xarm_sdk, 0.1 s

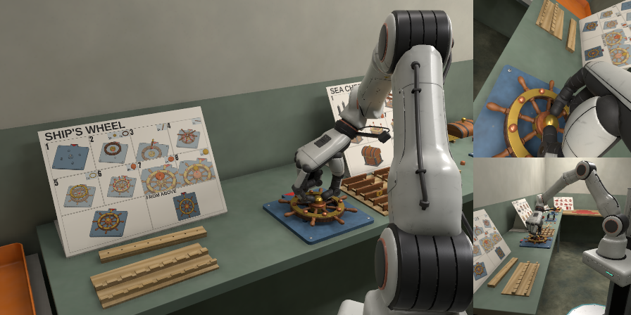R 328 -448 40, 0 -1 -100, 75 66 0, 7, tips 24 46 155, 26 86 156, 9 61 91, -14 59 82, -31 59 74. Base. Camera 81 583 603, 39 -84 -38, -91 -42 -1
arm.set_servo_cartesian([328.3, -448.2, 39.9, -179.8, 0.3, 131.2])
arm.set_gripper_position(42)
arm.move_thumb(24.1, 45.6, 154.9)
arm.move_index(25.8, 85.8, 156.5)
arm.move_middle(9.2, 61.4, 91.3)
arm.move_ring(-14.0, 58.5, 81.7)
arm.move_little(-30.8, 58.7, 74.2)
base.move(0.0, 0.0, 0.0)

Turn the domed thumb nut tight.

arm.set_servo_cartesian([328.4, -448.0, 40.0, -179.9, 0.2, 124.5])
arm.set_gripper_position(0)
arm.move_thumb(25.5, 55.1, 150.9)
arm.move_index(27.1, 77.9, 153.2)
arm.move_middle(9.2, 63.0, 89.0)
arm.move_ring(-14.5, 60.0, 79.2)
arm.move_little(-30.7, 59.3, 72.2)
base.move(0.1, 0.0, 0.0)
